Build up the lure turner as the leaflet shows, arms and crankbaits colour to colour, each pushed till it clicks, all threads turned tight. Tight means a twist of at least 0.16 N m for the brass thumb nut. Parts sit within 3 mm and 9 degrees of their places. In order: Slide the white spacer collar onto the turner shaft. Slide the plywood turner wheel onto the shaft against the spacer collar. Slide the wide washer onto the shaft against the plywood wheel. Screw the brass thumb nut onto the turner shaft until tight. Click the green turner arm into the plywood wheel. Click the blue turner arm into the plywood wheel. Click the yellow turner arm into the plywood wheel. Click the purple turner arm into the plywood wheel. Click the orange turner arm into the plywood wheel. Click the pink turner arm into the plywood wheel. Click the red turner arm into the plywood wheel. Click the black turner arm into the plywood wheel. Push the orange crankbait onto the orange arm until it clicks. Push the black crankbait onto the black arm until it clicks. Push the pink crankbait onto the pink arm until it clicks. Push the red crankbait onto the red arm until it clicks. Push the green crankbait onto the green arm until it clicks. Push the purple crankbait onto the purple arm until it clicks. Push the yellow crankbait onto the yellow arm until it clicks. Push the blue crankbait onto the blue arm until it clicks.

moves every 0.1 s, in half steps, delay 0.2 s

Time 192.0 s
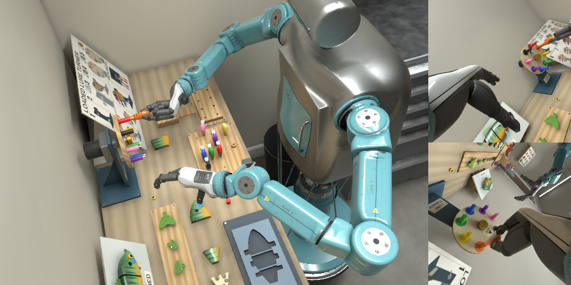C551 R432736477405497470530485406004t515533624i516559625m507545563e503746577 L464727398449586510583552480096t515512623i521394624m504394625e567707346

R508500501t500499500i500502500
R510500502t500499500i500502500
R511500504t500498500i500502500
R521500506t500494500i500507500m500498503e510496512
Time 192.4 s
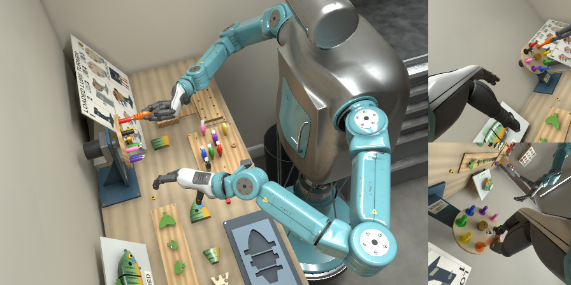C551 R433737477404498470530485406008t515531624i516562626m507545563e504746578 L463727398450586510583551480096t515512623i521394624m504394625e567707345

R532500510i499506500m500498505e514492520
R540498511507498497500i499505500m500499508e504472530
R543498512517496492500e487444538
R533496509528494487500m499501505
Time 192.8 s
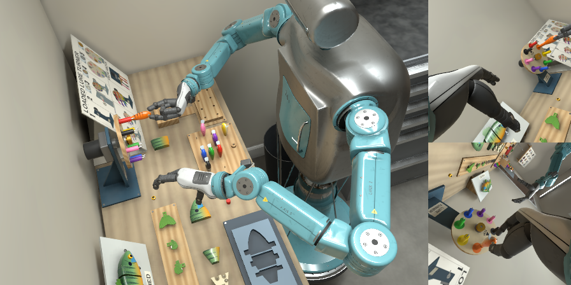C551 R439737479405499470530487405015t515525624i516568626m507543568e506744582 L463727398450586510583551480096t515512623i521394624m504394625e567707345

R522496508537494483500m499500502
R516494507545494479500m500500502e450392515
R515496506550492475500m500500502e456408500
R518498501550488475500
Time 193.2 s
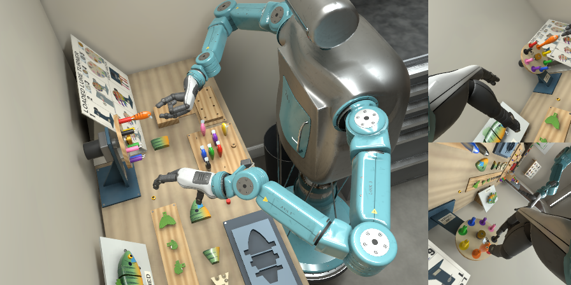C551 R445736480407517469533507406016t515525624i515569626m506543573e498724588 L463727398450586510583551480096t515512623i521394624m504394625e567707345

R519502495548484474500
R521506485548482474500
R522510480545480473500
R525516474544478472500
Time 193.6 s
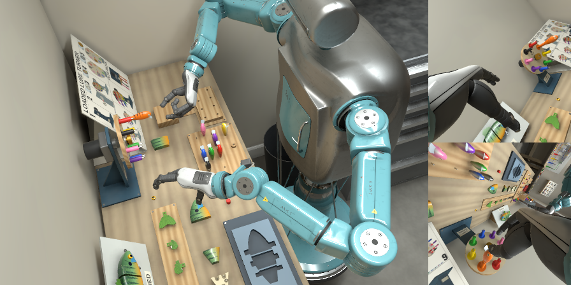C551 R449738480415544471545532417017t515525624i515569626m506543574e489710583 L463727398450586510583551480096t515512623i521394624m504394625e567707346

R527520470543476473500
R528522465541474474500
R527524463540472473500
R527524463539470471500
